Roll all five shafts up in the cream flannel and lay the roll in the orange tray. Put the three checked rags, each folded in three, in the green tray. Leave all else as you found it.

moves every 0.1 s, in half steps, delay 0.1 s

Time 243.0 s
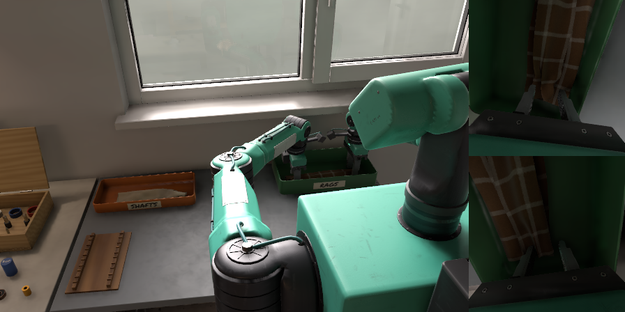C531 R601705549500600502491498600044e639630464 L545700534506599515510514402042e493635447

R500480487500500500500 L516486503492502479500
R499488483498500499486 L519494500490502478492
R498492480496500499500 L523500499490502478500
R498494479494500498500 L521502500493502481500
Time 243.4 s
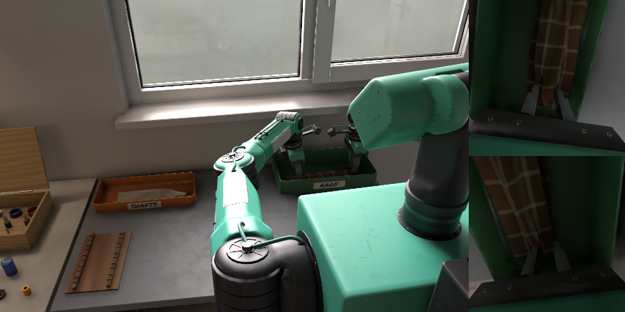C531 R601701547500600502491498600022e642629464 L549697536522597508510506401030e496635447

R497498484 L515504499497500489500
R496502492 L507510498499500496500
R497506495e484502503 L504516495
R499508497 L502520494
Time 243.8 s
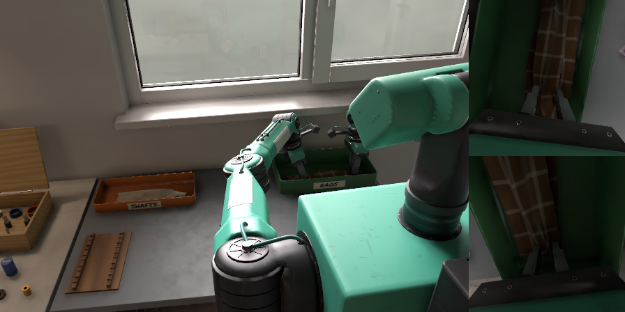C531 R600701545500600500491500600022e643628463 L552699537531595504510501400030e503637447

R499508497 L499518496
R497508495 L497514495
R499508496 L498510493
R499506497 L496508492
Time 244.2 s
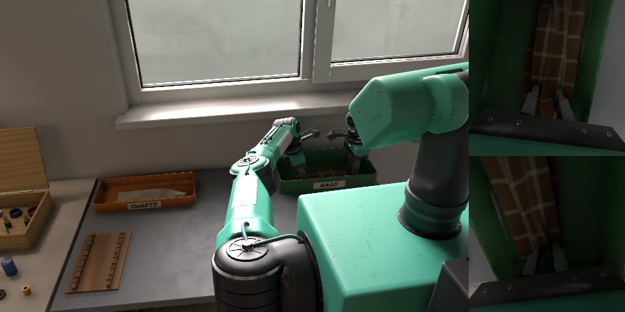C531 R600704545500600500491500600022e642629464 L553703537531595504509501400030e506638447

R499504497500500500497 L498504493
R499502497 L497502495
hold
hold
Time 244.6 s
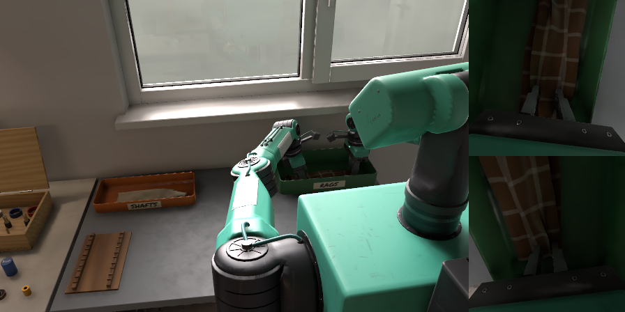C531 R600705545500600500491500600019e642630464 L553705537531595504510501400030e506639446

hold
hold
R501502496500500500503
R499502496500500500508 L498500493500500500504
R500502494 L499500491
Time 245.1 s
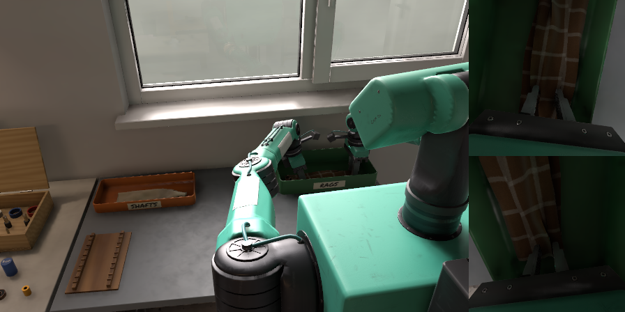C531 R600705544500600500491500600027e642630463 L553705537531595504510501400030e507639446

R500502494500500500506 L499500491500500500509
R501502492 L497500491
R499502489500500500506 L499500489500500500513
R499502489 L497500489
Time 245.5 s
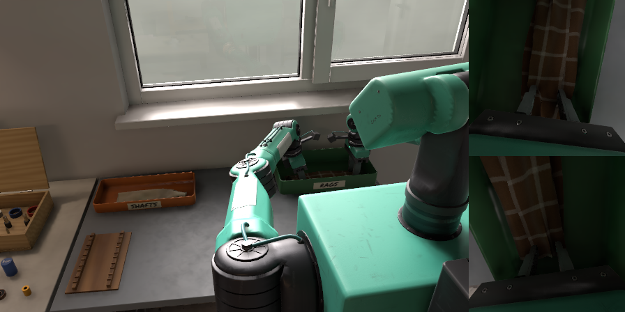C531 R601705544500600500491500600038e643630463 L553705536531595504510501400043e505639446

R501502490500500500505 L499500489500500500505
R501502490 L499500491
R501502490500500500506 L499500491500500500505
R499502489 L499500489
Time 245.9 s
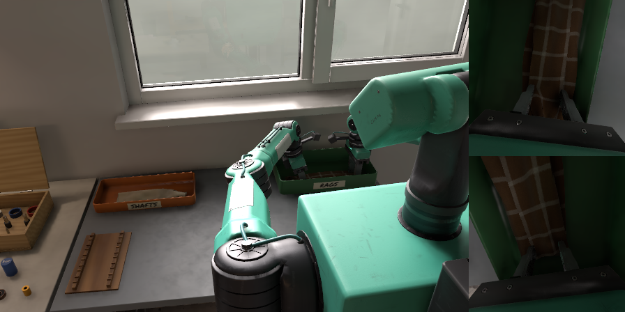C531 R601705542500600500491500600048e645629463 L553705535531595504510501400052e502640446

R499502489498500499506 L499500489500500500505
R501502490 L499500491
R501502492 L499500491
hold
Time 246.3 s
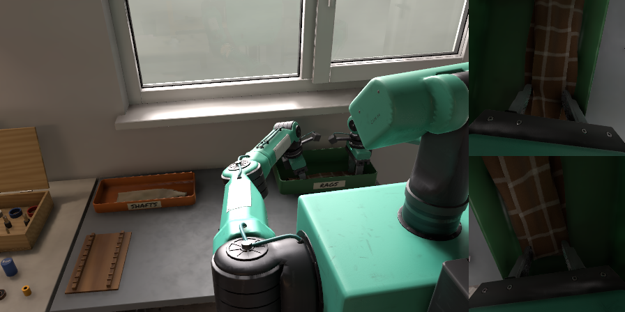C531 R601705541500600500491500600055e647629463 L553705534531595504510501400057e500641446

R500502494
hold
hold
R501488496 L499486497
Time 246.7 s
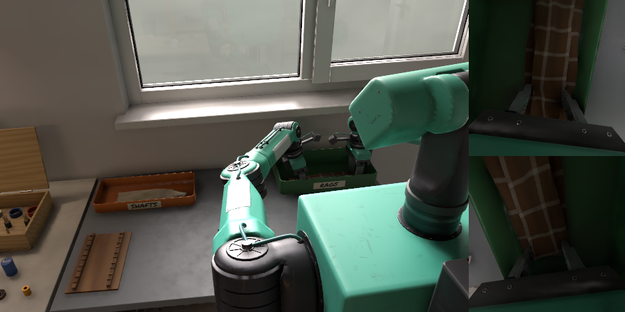C531 R601705540500600500491500600055e648629462 L553705534531595504510501400057e499641446

R501474496 L498472499499500502500
R501456496 L498456499501500504500e506470506
R500442494502500501500e506470502 L497444495502500507500
R499436491508500501500 L496436492506498508500
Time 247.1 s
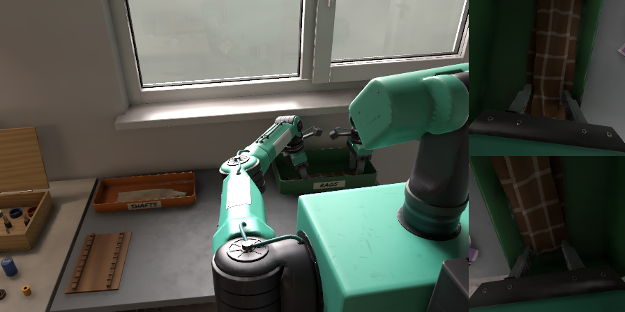C531 R601699540500600500491500600055e649627462 L553699534528596504510501400057e499637447

R499438489512500502500 L497438489509498511500
R500442485512500502500 L496442486511498512500
R499442485510500501500 L498442487511500512497
R495444482510504501500 L495444484509502511500
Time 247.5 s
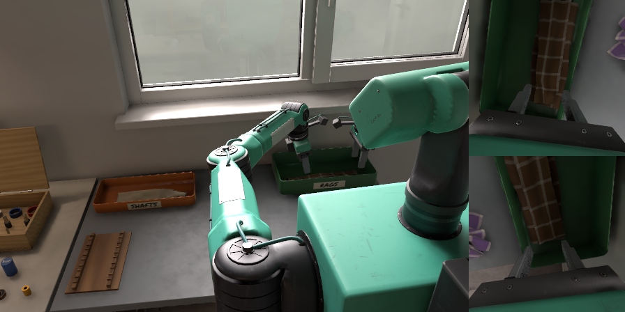C531 R601686538499600508491492599055e657619460 L553686532520597511511509401057e492630448

R493446477510508503496 L494446479509506511497
R489448474508510502500e517472493 L493448477509510511500
R484450470508514502492 L494448473509512511495
R481450467507518504500 L491450470508516513500
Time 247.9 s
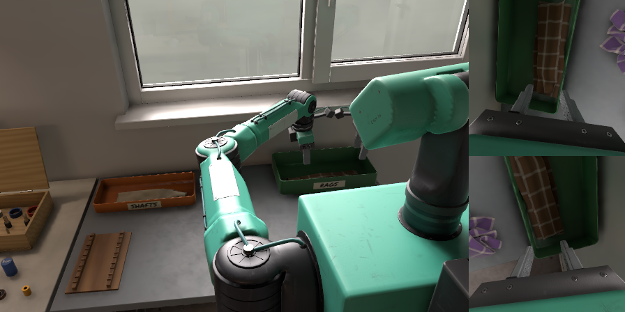C531 R599675534498599515497485599047e664613458 L552675528513598517504517402046e485624448

R480452464507518504497 L489454469507518513500e480466498
R483462467505516504500 L492462472505516510500
R485474474503512503500 L492474479504512508500
R492486487501508503500 L495486488503508505500
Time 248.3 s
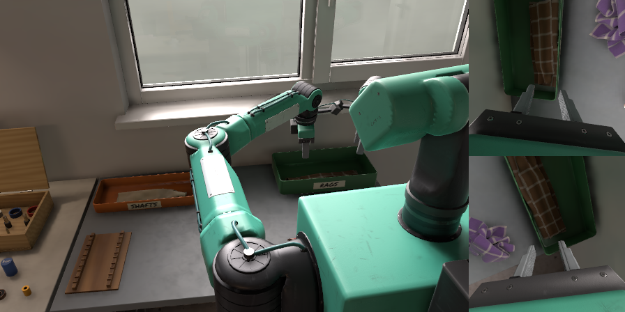C531 R596666527497598521511480597044e668608455 L550666522507597522491522403046e479617447

L497496495499502502497
hold
hold
hold
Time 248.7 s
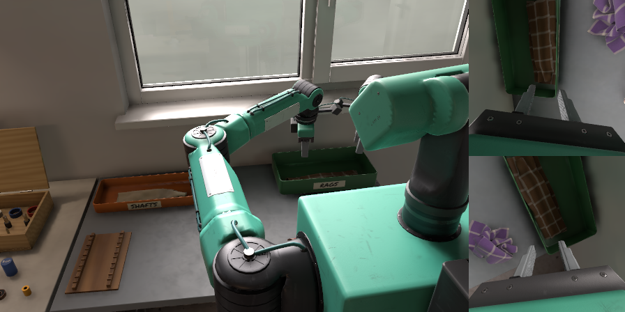C531 R595665526497598521513480597044e668608455 L550665522505598522489522403043e479616447

hold
R496496480497508501500 L495496490499506502500
R494496460497518503500 L489496482497510503500
R490496440499526504500e515494492 L480496471494514505500
R486496426498532506500e516488490 L476496463492516506500
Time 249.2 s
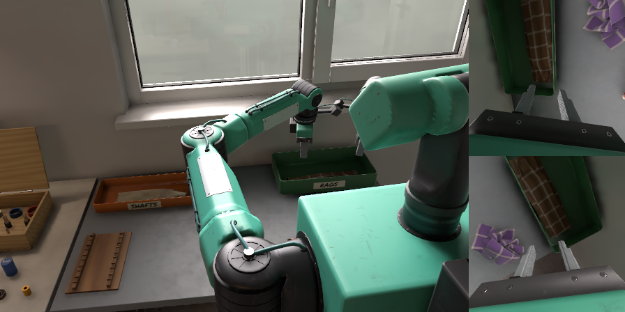C531 R594665521497598520522481596044e670608454 L548665519505598520483520403043e477616446

R484494419496536505500 L475498461489518507500
R482496419496538505500 L477498461489520507500
R479498422496536507500 L479496462490520505500
R476498423496534507500 L481498460490520505500
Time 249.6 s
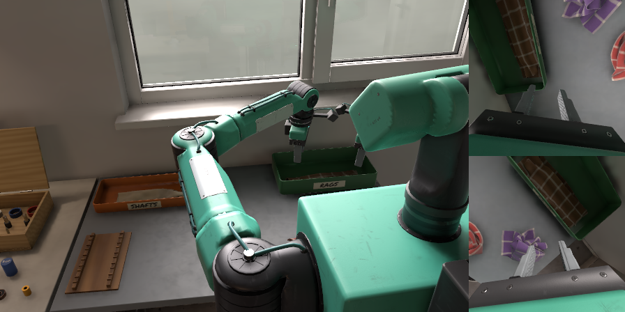C531 R590664504498598519548484586044e674606452 L543664511502599512469512406043e472615445

R475498421496534505500 L479500460490520505500
R472498422496534505500 L482498459491520503500
R471498426496532505500e487494507 L484498459489520501500
R470498428496532505500e485492508 L486498458489520501500
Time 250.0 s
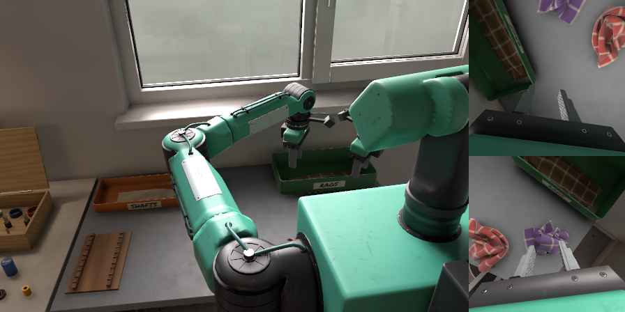C531 R585664487498598518569489571044e675606451 L539664503500600505454504411043e467616443

R468500429498532506500e482492509 L486500458492520499500
R466502428498532506500e477496512 L488502458492520499500
R464506430499530504500e467502517 L489506457490520499500
R463510432499528504500e467508519 L489510457490520497500
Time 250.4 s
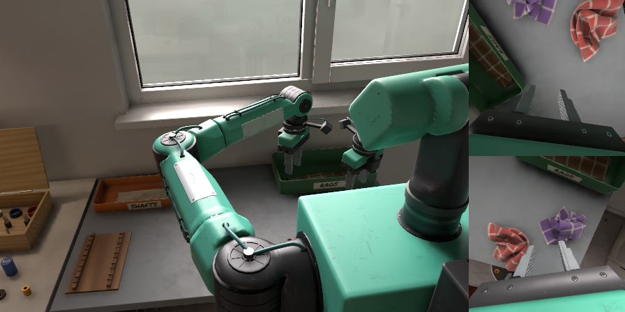C531 R577665472498598517585493553044e671603453 L537665494501600498441499419043e462616441

R459516430498528506500e458508520 L491516457490520497500
R457522432498530506500 L491518457490520497500
R454526433499528504500 L491522455492520498500
R452528434499526504500 L491526455492520498500
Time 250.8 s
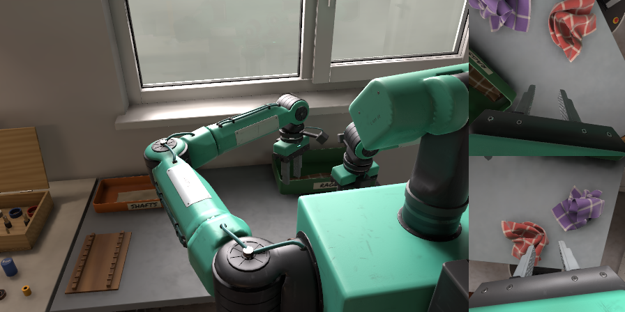C531 R568669458498598517594496533044e662605457 L535669485502600491429495429043e457619439

R450532434498528506500 L494528454490520497500e484518491
R448536433498528506500 L496530453491522495500e484514491
R447536435499526504500 L496532453491520495500e486520491
R446536439501524504500 L497532455493518496500
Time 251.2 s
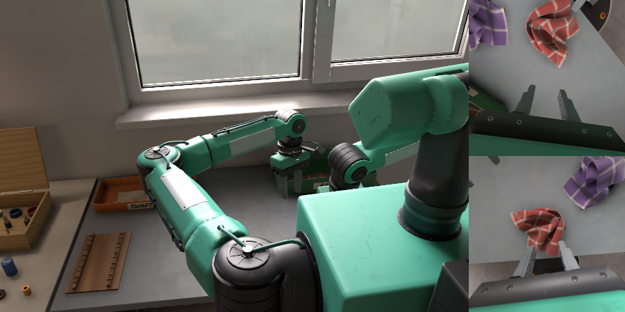C531 R557677444498599517599500513044e647609463 L533676475503599484419493442043e452623437

R454530452501518504500 L499526464495516496500
R469522465499512504500 L500518475494512498500
R485510481499508502500 L500508485496506499500
L502500494
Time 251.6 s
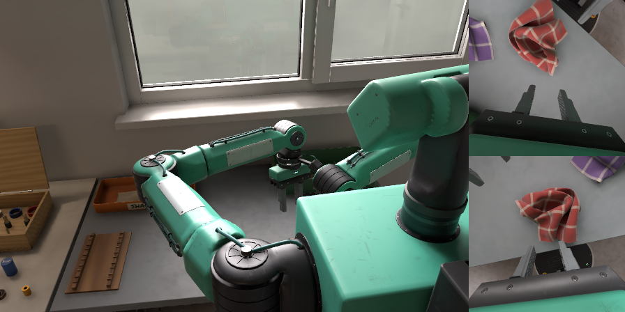C531 R548683435498599517600502501044e631615466 L532681468503598480413493451043e450627435

hold
R501500498
hold
hold
L503498499
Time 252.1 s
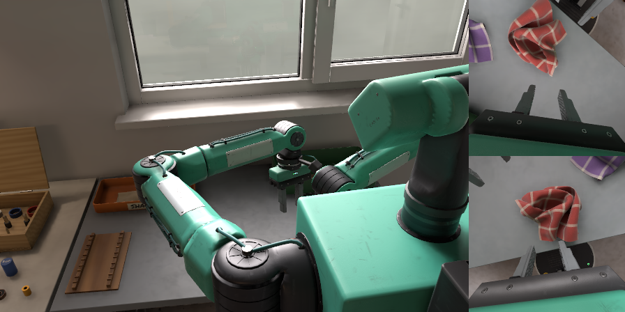C531 R547683435498599517600502500044e630615466 L533681468503598480413493451043e450627435

R503500499 L504500501
hold
L501498498
hold
hold
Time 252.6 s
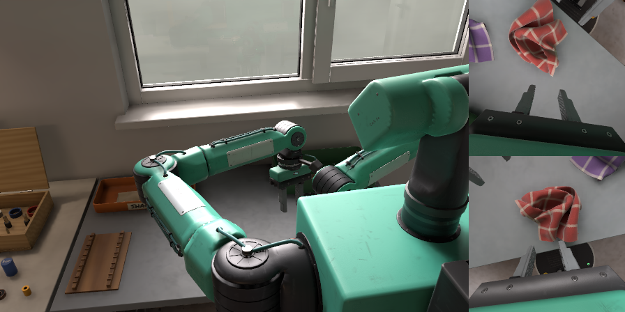C531 R548683435498599517600502500044e630615466 L533681469503598480413493451043e450628435

R501506498 L501508492501498498500
R500516500499502497497 L500520485499496496494
R498528499497504495500 L498534480500494494500
R497536501495506494500e487518500 L497542476498492493492e492518491
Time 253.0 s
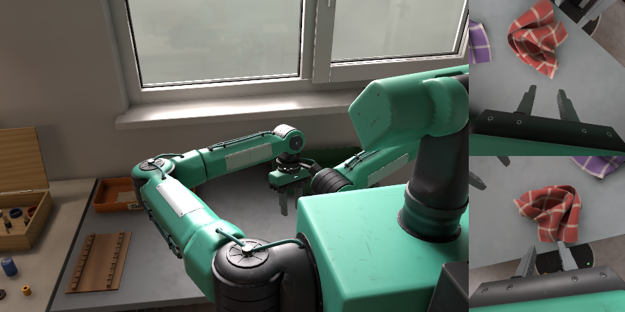C531 R547686435499599516600501499041e630617466 L533684467506598479414495449037e449629434

R497538501495508494500 L496546472499492491500e478534478
R500536500497506495497 L496544472499492491500e476540476
R498530499499504496500 L497538476498494493500
R498520499499504497500 L500522485499496496500
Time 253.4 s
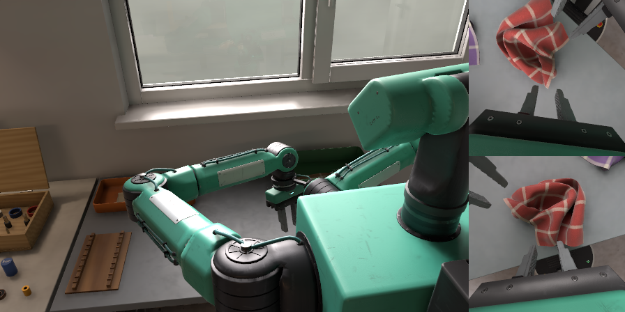C531 R547694435504599513600496494038e627621466 L532694461513597478417499444032e444636430

R500510500 L501512492
L501502496500498500497
L501498498500498500497
hold
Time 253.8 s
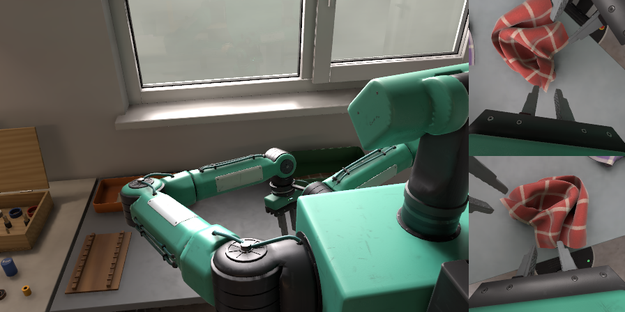C531 R547697436505599513600496493038e626623466 L532697460515597478418500443029e442638428

hold
hold
R503506499 L503504497
R503512499 L503512497
R503518499 L501518496
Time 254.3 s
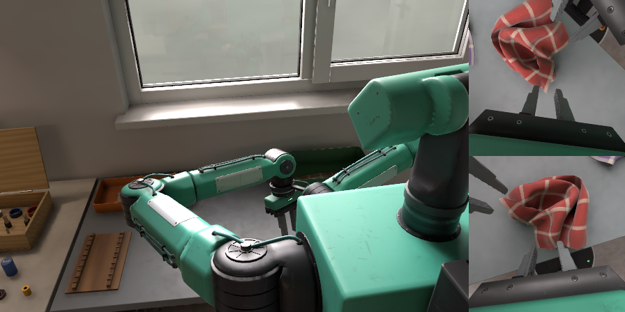C531 R547698436505599513600496493038e626623466 L532697460515597478418500443029e442638428

R503522497 L501522498
R503524497 L501522498
R501520498 L503518497
R501516498 L503516497
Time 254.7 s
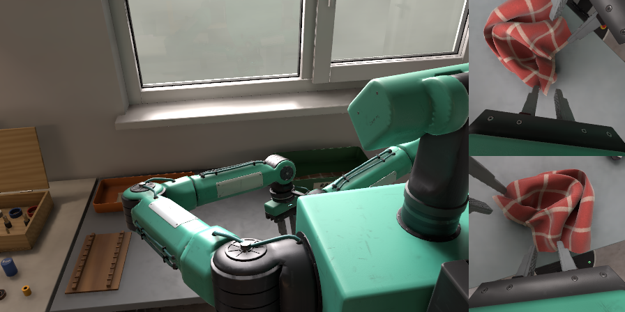C531 R547702435505599513600496493038e626626466 L532702459515597478418500443029e443641427

R501514498 L501514498
R503512499 L500510500
R503510499 L500508500
R501508498 L501506498
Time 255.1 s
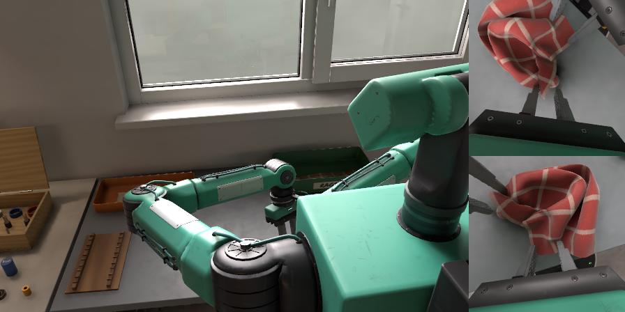C531 R547706435505599513600496493038e626629465 L532705459515597478418500443029e443643427

R501506498 L501506498
R501504498
hold
hold
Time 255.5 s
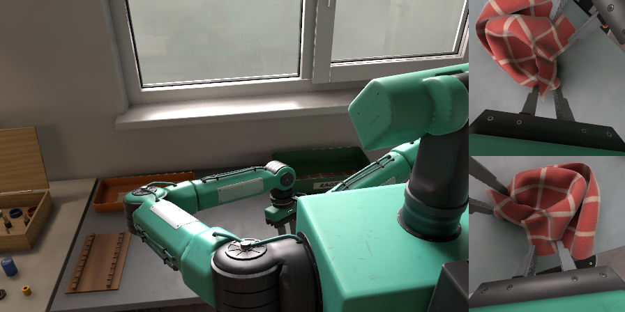C531 R547706435505599513600496493037e626629465 L532707459515597478418500443029e443643427

hold
R501506498498500506500 L500496500
R501506498497500510500 L499492502
hold
R503504499501500503500
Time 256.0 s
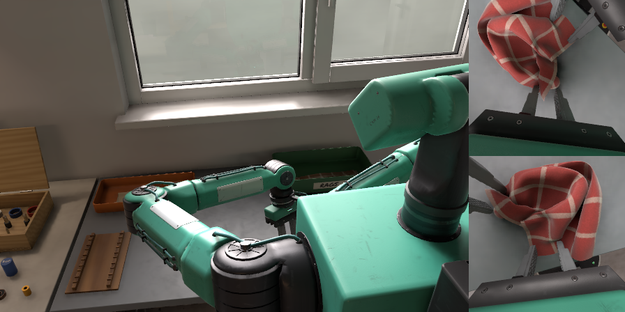C531 R547707435501599512600500493038e628630465 L532706460515597479418500443029e443643427

hold
hold
R503506499500500500490 L504498501500502500493
R503506499499500502490 L506498502500502500486
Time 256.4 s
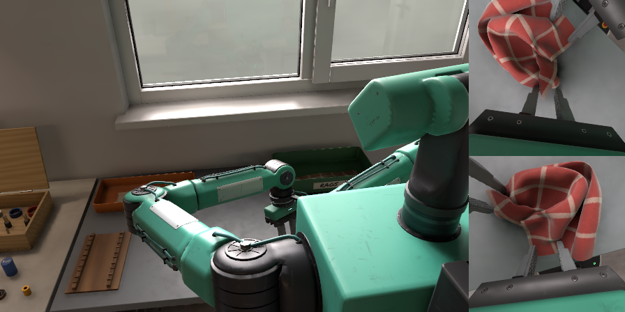C531 R547706435500599512600501493038e629630465 L532706460515597478418500443029e443643427

R501506498499500502490 L508498502
R501506498500500500490 L508498502502498501490
R501506498500500500490 L507498504502498501490
R501504498499500502491 L505498504500500500492
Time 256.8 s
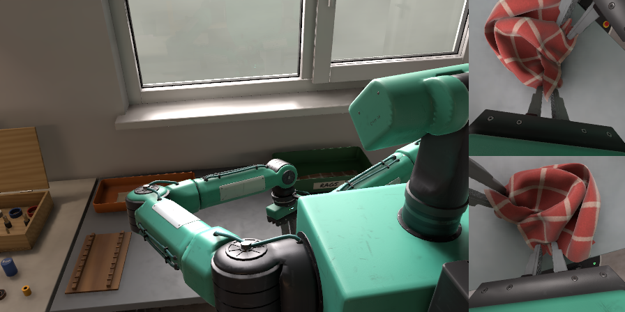C531 R547707436500599512600501493013e629630465 L533706461515597479418500443019e444643428

R501504498497500501493 L508496502500500500490
R501504498498500499495 L508496502500500500495
R501502498500500500500
L500496500
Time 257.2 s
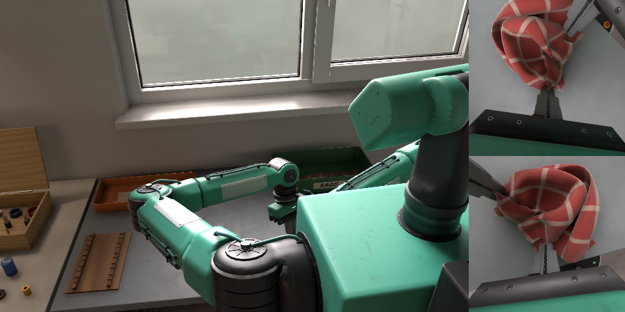C531 R547706436500599512600501493002e629631465 L534705462515597479418500443002e446643429

R503502499 L501496498
R503500499 L501496498
hold
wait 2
R501486498500496500500e499484502 L500484500
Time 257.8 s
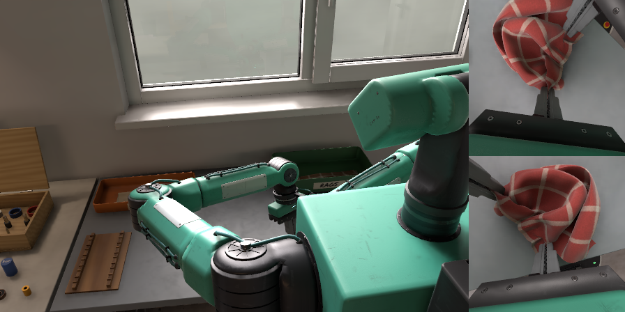C531 R547706436500599512600501493002e629630465 L534705462515597479418500443002e446643429

R503472499500494500500 L499466502501500503500
R503454499500490500500 L497448501e498468508
R505442497501486498500 L495436503501500503500
R505438497501484498500 L492432504503500503500
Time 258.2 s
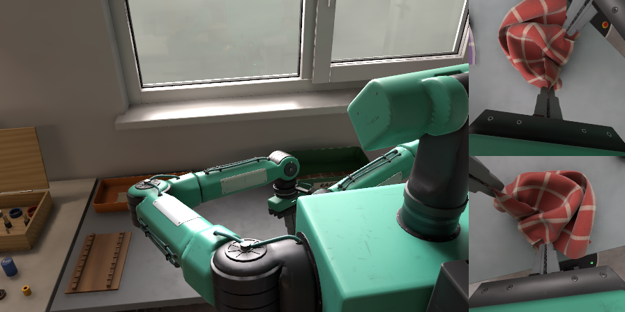C531 R547701436499599511600501498002e630626465 L534699462514597479418500443002e445639430

R505440497500482500500 L492434506503498503500
R504442499500480500500 L490436505503498505500
R508444502501478498500 L490440505503498503500
R510448503501476498500e516458497 L487440508503494503500
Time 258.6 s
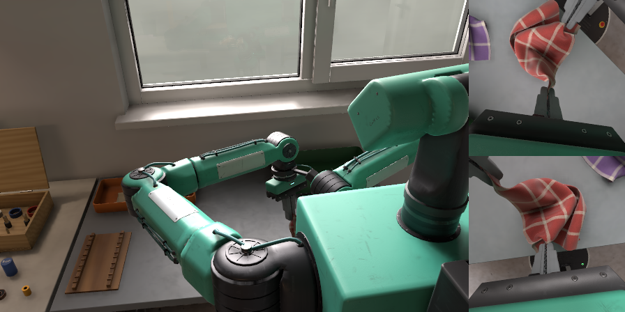C531 R548688436498599512599500511002e632617466 L532685464511598482419499442002e444632430

R510448507503472499500 L484442510503490503500e494462500
R515450513503470499500 L482444509505486504500e492460498
R517450518501468498500 L478446510505484504500
R519454521501464496500 L476448509505482506500
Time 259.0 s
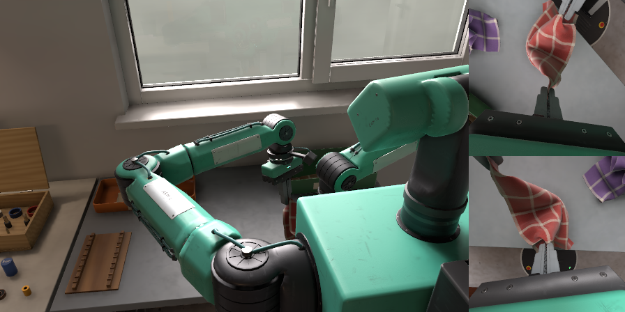C531 R550677438497599513595499531002e637608465 L528672466510598486423499436002e442624430

R519454525503464497500 L475448511505478506500
R519454525503464497500 L475450511505476504500
R519456527503464497500 L478450510505476504500
R514456528501464496500 L478450510505476504500
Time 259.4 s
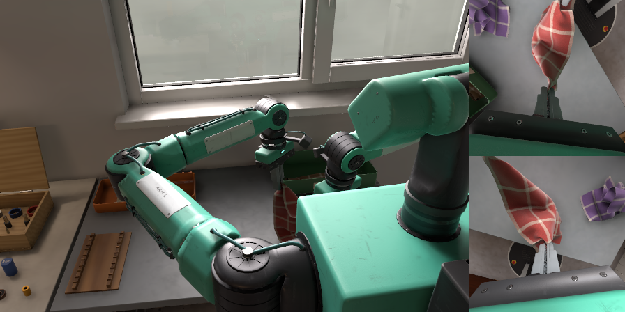C531 R555667443496599513583496556002e645602463 L523661469509599491434499425002e439618428

R512456529501464498500 L480452510505476504500
R509456530503464499500 L481454509505478504500
R507458530505466497500 L483454507507478504500
R507458532505466497500 L485454508507476504500e497470495
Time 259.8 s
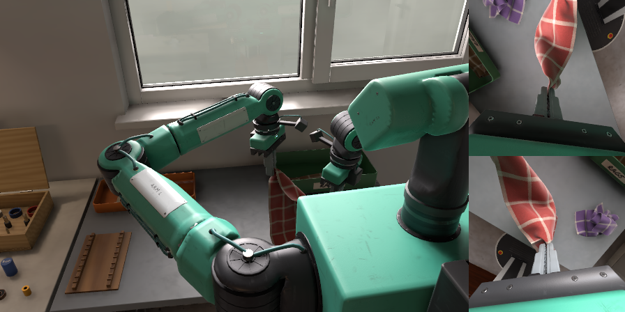C531 R557657450494599513565494576002e651599460 L518651472507600496448501414002e437612426

R506458535503466497500 L486454506507476504500e494468492
R504460539503468497500 L486454506508476502500
R504460541503468497500 L486456506508474502500
R501460544505466497500 L485458508508472502500
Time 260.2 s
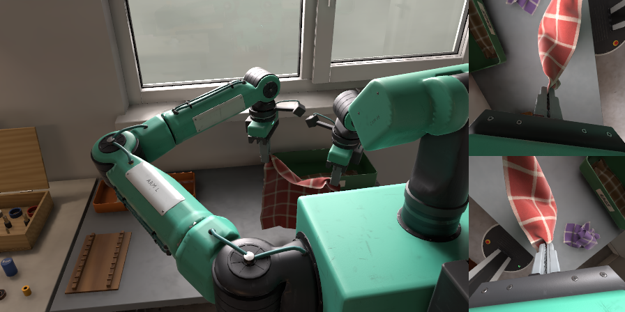C531 R558648458493599514543491590002e654596459 L515641473505600503465504407002e435606424

R500460546505466497500e504484495 L485458508508472502500
R499462548505466497500e501486496 L486458506508472502500
R499462550506468495500 L486458504510472503500
R498462554506468495500 L488460505510472503500
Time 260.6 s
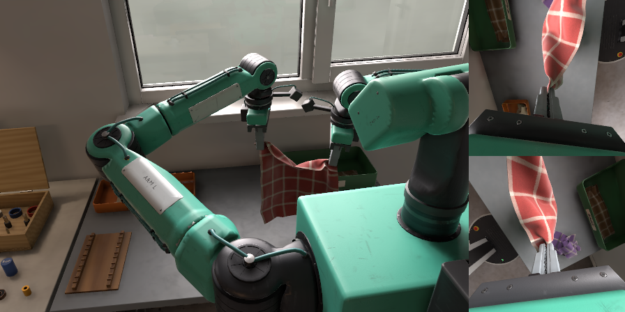C531 R559640468492599515519487597002e655593458 L511632476502600509485509402002e435601422

R496464553505468497500 L490462505510472501500
R497472543505474497500 L492470504508476501500
R499480531504480499500 L493478502506484500500
R500488515 L498486499502492501500
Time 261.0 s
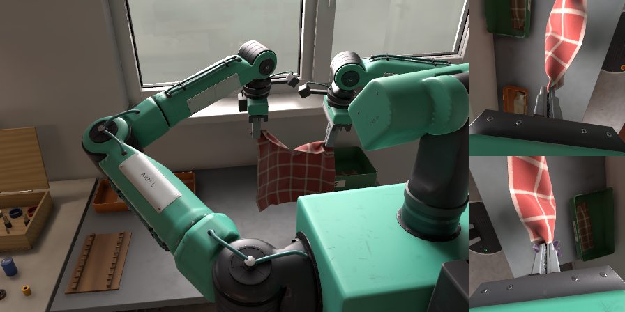C531 R558633480491598516496484599002e654592458 L509625477498599516505516401002e434596421

L501494498500496500500
R501498498
hold
hold
